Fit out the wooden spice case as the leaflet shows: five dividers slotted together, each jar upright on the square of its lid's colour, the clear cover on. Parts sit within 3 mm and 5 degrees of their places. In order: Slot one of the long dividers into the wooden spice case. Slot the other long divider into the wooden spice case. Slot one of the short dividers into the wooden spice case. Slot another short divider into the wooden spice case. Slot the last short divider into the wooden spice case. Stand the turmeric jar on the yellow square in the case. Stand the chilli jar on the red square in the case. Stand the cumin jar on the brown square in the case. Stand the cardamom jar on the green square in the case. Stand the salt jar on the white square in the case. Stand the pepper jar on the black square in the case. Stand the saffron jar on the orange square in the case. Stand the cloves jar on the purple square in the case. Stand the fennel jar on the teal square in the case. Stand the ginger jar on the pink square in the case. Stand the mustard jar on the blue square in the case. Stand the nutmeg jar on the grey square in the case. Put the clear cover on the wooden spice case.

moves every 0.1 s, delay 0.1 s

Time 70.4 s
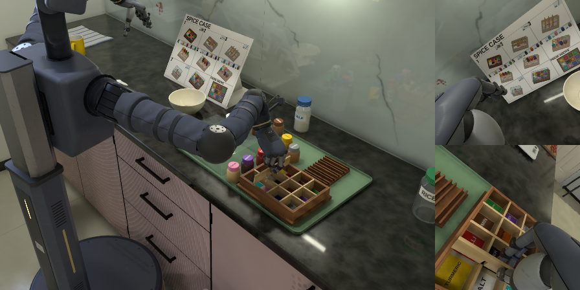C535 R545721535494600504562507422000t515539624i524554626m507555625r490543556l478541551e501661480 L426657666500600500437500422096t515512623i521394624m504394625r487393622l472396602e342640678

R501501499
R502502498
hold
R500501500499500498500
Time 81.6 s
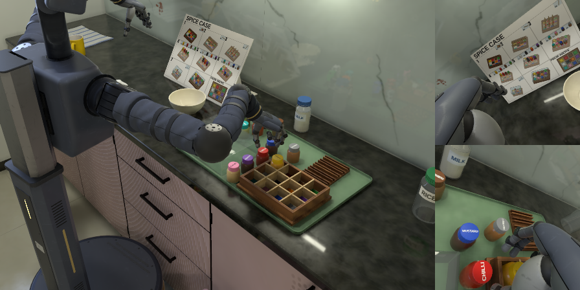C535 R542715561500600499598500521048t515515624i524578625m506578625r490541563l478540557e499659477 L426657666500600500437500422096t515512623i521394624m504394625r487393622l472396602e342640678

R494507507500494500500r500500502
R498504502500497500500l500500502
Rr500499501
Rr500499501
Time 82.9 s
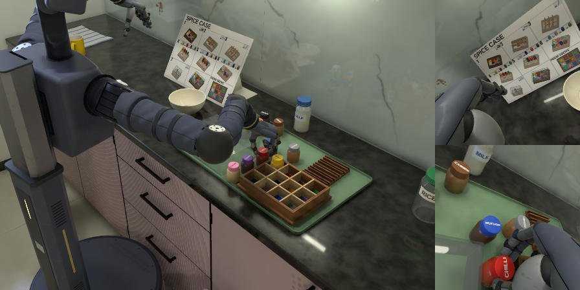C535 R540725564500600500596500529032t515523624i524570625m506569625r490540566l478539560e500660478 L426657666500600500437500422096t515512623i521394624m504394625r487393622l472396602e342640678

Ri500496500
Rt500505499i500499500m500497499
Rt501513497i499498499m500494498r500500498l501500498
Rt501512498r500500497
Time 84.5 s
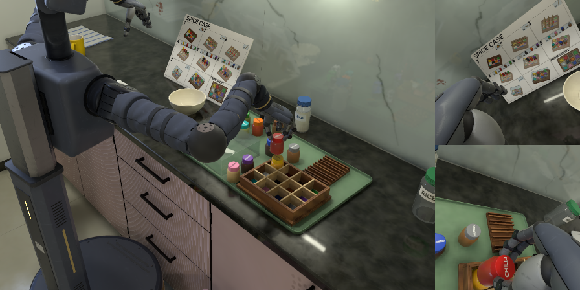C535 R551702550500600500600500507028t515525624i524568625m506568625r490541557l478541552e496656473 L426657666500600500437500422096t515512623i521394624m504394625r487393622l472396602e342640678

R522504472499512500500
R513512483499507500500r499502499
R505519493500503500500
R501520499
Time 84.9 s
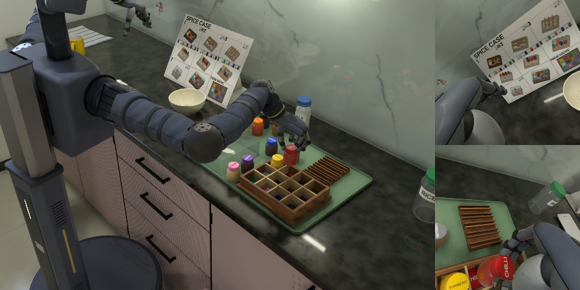C535 R559706540499600500600501493028t515525624i524568625m506568625r490543556l478541551e494654471 L426657666500600500437500422096t515512623i521394624m504394625r487393622l472396602e342640678

R500516500
R499509500
hold
R500500500
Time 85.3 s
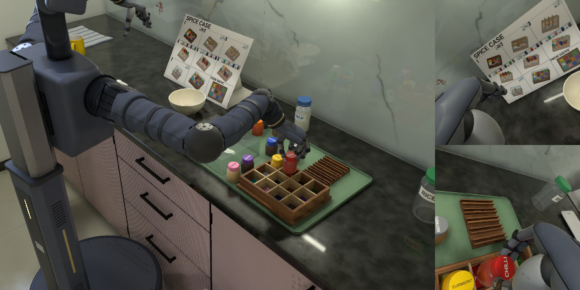C535 R560712539500600500600500492028t515525624i524568625m506568625r490543556l478541551e494654471 L426657666500600500437500422096t515512623i521394624m504394625r487393622l472396602e342640678

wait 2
R500502500
R500506501499500500500
R500511501
R500515500
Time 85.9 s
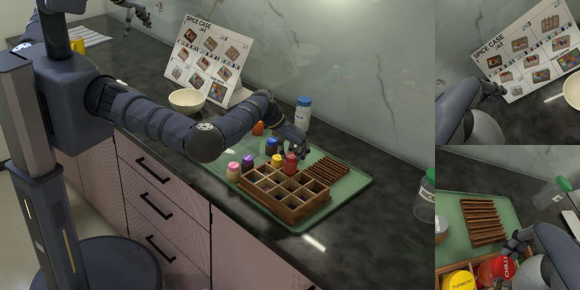C535 R560713539500600499600500492028t515525624i524568625m506568625r490543556l478541551e495655472 L426657666500600500437500422096t515512623i521394624m504394625r487393622l472396602e342640678

R500517500
R499515500
R499510500
R500505500
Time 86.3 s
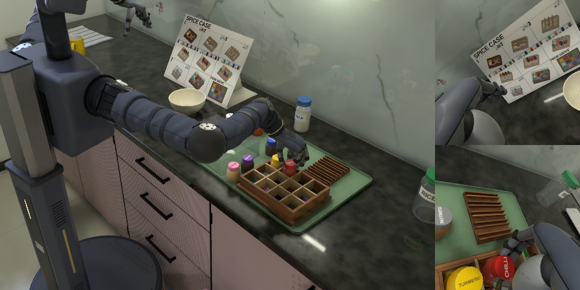C535 R560720540500600499600500492028t515525624i524568625m506568625r490543556l478541551e495655473 L426657666500600500437500422096t515512623i521394624m504394625r487393622l472396602e342640678

R500502500
hold
hold
Rt500508498i499496499m500495498
R500500500500499500500t500499500i500499500m500499500
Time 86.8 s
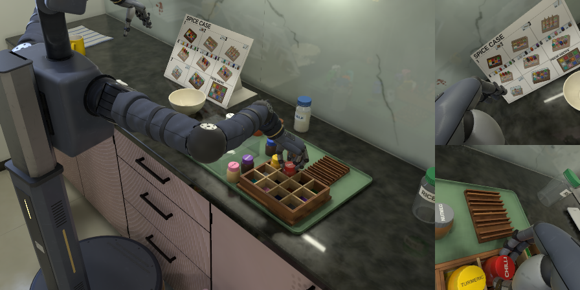C535 R560722540500600499600500492028t515525624i524568625m506568625r490543556l478541551e496656473 L426657666500600500437500422096t515512623i521394624m504394625r487393622l472396602e342640678

Rt500499500i500502500m500502500
R499499500500501501500t500498500i500503500m500503500
R499494500t500497500i500504500m500504500
R500487502500500500500t500493500i500508500m500508500r500499502l500500502
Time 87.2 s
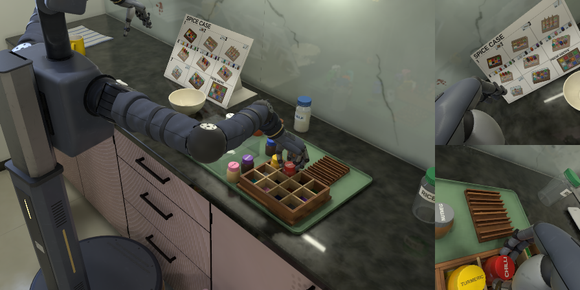C535 R559721540499600499600501492034t515522624i524570625m506571625r490543556l478541551e496656473 L426657666500600500437500422096t515512623i521394624m504394625r487393622l472396602e342640678

R500483509500498499500t500493500m500508500r501497503l500499504
R500483520500496500500m500505500r500499505l500499503
R500487533500493500500i500502500r500499503l501498505
R500491544500492500500l501500503
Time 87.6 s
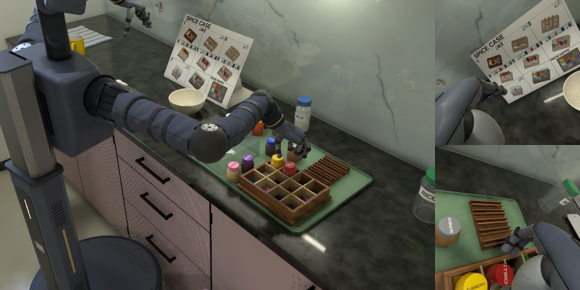C535 R560714546499600499600501497048t515515624i524578625m506579625r490541560l478540555e497657474 L425657665500600500437500422096t515512623i521394624m504394625r487393622l472396602e342640678

R499494550500491500500r500501504l501500502
R499496551500491500500r500501504l500500502
R499497550500491499500
R499498551501491499500r500500501e516514536
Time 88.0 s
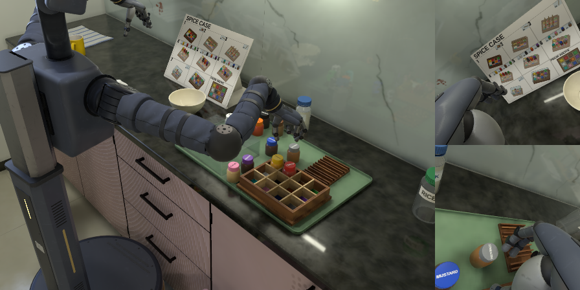C535 R559712568499600499599501510049t515515624i524578625m506579625r490542564l478540558e506665487 L426657666500600500437500422096t515512623i521394624m504394625r487393622l472396602e342640678

R499501551501491500500r500499501e515511540
R500502551500492500500l501499501
R499504550500492500500r500499501
R499505549501491499500
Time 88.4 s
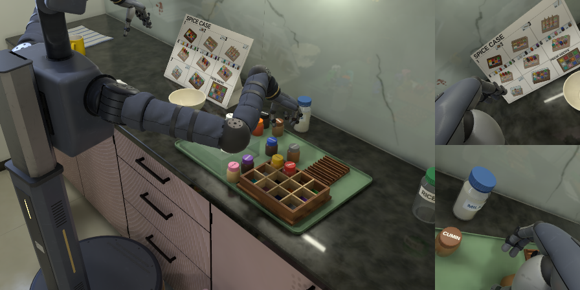C535 R559712591499600499597501524049t515515624i524578625m506579625r490541565l478539560e512671505 L426657666500600500437500422096t515512623i521394624m504394625r487393622l472396602e342640678

R499507544501492499500
R499508537501493499500
R500509525501495500500
R500509513500497500500
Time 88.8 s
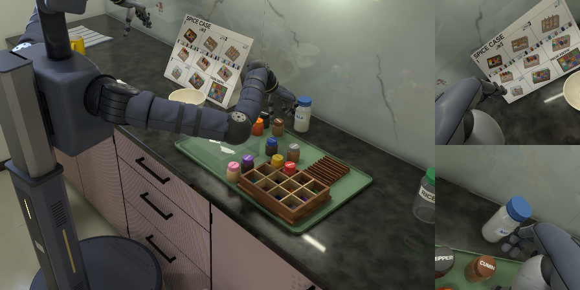C535 R559716609500600500594500535049t515515624i524578625m506579625r490540566l479539560e514676521 L426657666500600500437500422096t515512623i521394624m504394625r487393622l472396602e342640678

R499506505
hold
hold
hold
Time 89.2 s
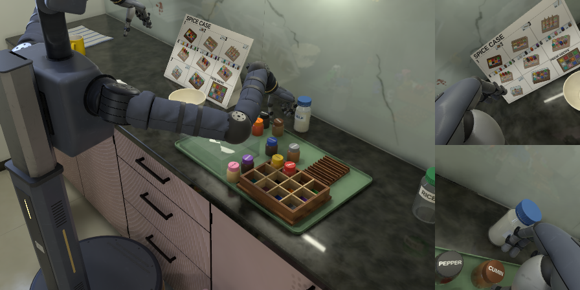C535 R559718611500600499593500536049t515515624i524578625m506579625r490540566l479539560e514677524 L426657666500600500437500422096t515512623i521394624m504394625r487393622l472396602e342640678

R499507500t500505500i500495500m500495500
R498514500
R498516500t500505500m500495500
R499513500t500504500i500496500m500495500
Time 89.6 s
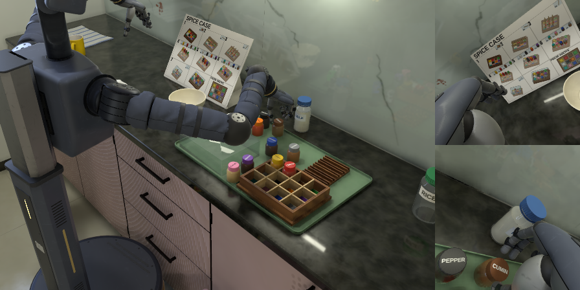C535 R558722611500600499593500537041t515519624i524574625m506574625r490540566l479539560e514678524 L426657666500600500437500422096t515512623i521394624m504394625r487393622l472396602e342640678

R500508500t500504500i500496500m500495500
Rt500504500i500496500m500495500
Rt500504500i500496500m500495500
R500500500t500501500i500496500m500499500
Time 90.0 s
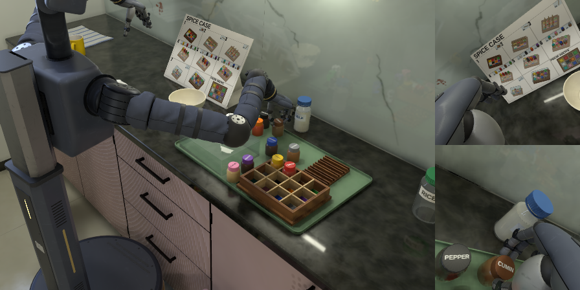C535 R558725611500600499593500536032t515523625i524570625m506569626r490540566l479539560e514680524 L426657666500600500437500422096t515512623i521394624m504394625r487393622l472396602e342640678

Rt500499500m500501500
Rt500507499i499499500m500496499l500501499
Rt501514497i499497499m500493498r500500497l501500497
R500499500t501512497i499498499m500495498l501500497
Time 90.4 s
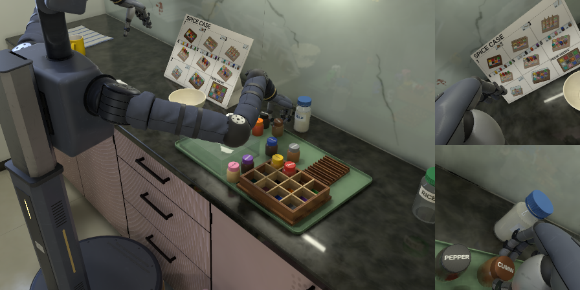C535 R558725611500600500593500536030t515523625i524568625m506568626r490540566l479539559e514680524 L426657666500600500437500422096t515512623i521394624m504394625r487393622l472396602e342640678

R500493500t501512497i500496499m500494498r500500497l501500497
R500485498501501500500i499495499r500500497l501500497
R501475490501503500500i499494499m500492498e503486492
R502467480500505500500t500512498r500500497l500500498e502485485
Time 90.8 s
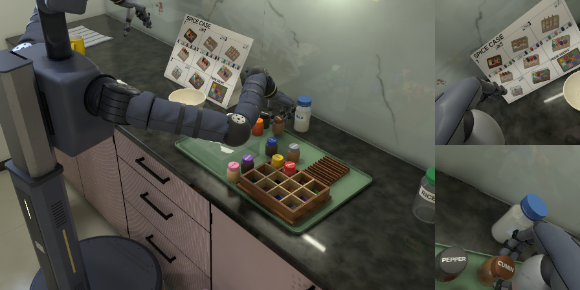C535 R558721611500600500594500535029t516525624i524569625m506568626r490540561l479539555e514679523 L426657666500600500437500422096t515512623i521394624m504394625r487393622l472396602e342640678

R504467468500507500500t500513497m500492497r500500497l500500498e500486476
R505473458500507500500t500515497i499494499l500501498
R506479453499507500500t501517495i499493498m499491496r500501498l500501498
R506483451499508500500t501517496
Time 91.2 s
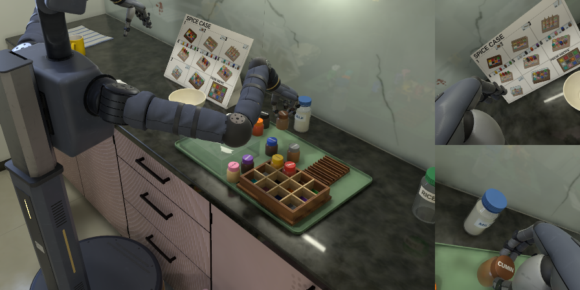C535 R560707595501600500597499526029t515524624i523568625m507568626r490540558l479540553e514672513 L426657666500600500437500422096t515512623i521394624m504394625r487393622l472396602e342640678

R506487450500508500500r500501498l500501499
R506489449500507501500r499501499
R506492448500507501500
R506494448500507500500r500502499l500501499
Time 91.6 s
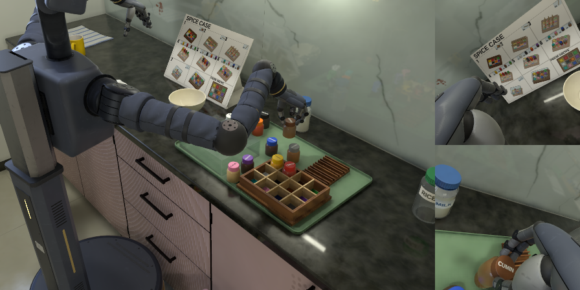C535 R563702572500600500599500514028t515524624i523568625m506567625r490541557l478541552e510667496 L426657666500600500437500422096t515512623i521394624m504394625r487393622l472396602e342640678

R506495448500508500500
R507497448499508500500
R507499448499507500500
R506501450500507501500
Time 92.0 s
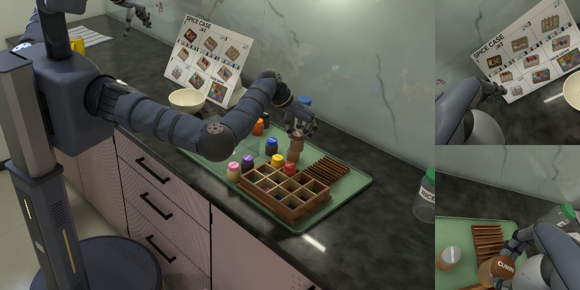C535 R566701549500600500600500502028t515524624i523568625m506567625r490543556l478542551e501660480 L426657666500600500437500422096t515512623i521394624m504394625r487393622l472396602e342640678

R505503455500507500500
R504507463500506500500
R502515478
R501521490499501500500
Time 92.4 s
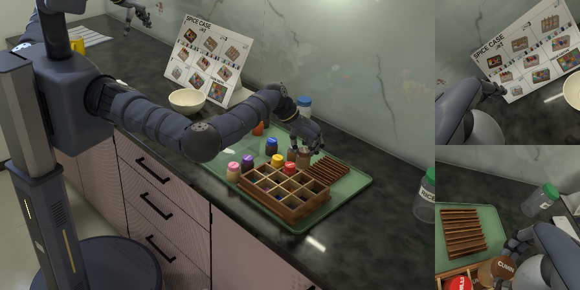C535 R568703531500600500600500493028t515524624i523568625m506567625r490543556l478542551e492653470 L426657666500600500437500422096t515512623i521394624m504394625r487393622l472396602e342640678

R501521497
R500517500
R500509501
hold
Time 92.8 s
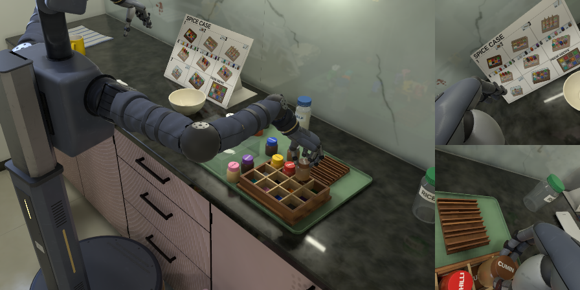C535 R568712529500600499600500493028t515524624i523568625m506567625r490543556l478542551e492652469 L426657666500600500437500422096t515512623i521394624m504394625r487393622l472396602e342640678

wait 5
Rt500516495m500492497
hold
hold
R500502500501500500500
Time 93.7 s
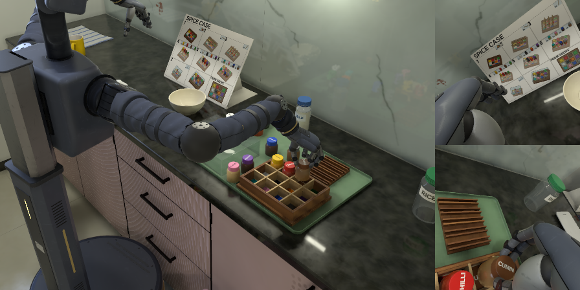C535 R568712529500600499600500493028t515525624i523568625m506567625r490543556l478542551e492653469 L426657666500600500437500422096t515512623i521394624m504394625r487393622l472396602e342640678

R500506501502500500500
R500512500
R500516500
R500517500
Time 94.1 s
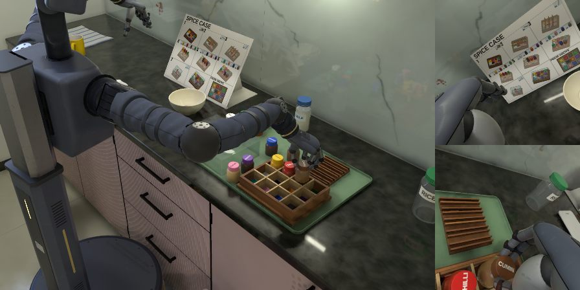C535 R568715530500600501600500493028t515525624i523568625m506568625r490543556l478542551e492653469 L426657666500600500437500422096t515512623i521394624m504394625r487393622l472396602e342640678

R500515500
R499510500
R499505500
R500502500
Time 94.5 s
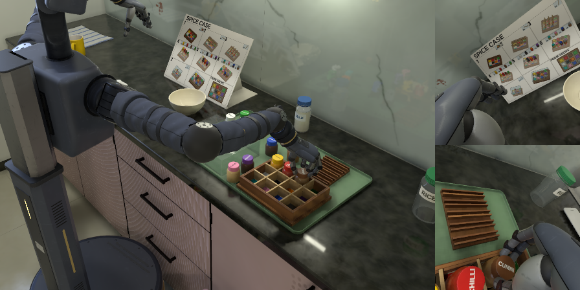C535 R568721530500600501600500493028t515525624i523568625m506568625r490543556l478542551e493653470 L426657666500600500437500422096t515512623i521394624m504394625r487393622l472396602e342640678

hold
hold
Rt500512498i500495499m500494498
R500500500500499500500t500504499i500498499m500498499
Rt500499500i500501500m500501500
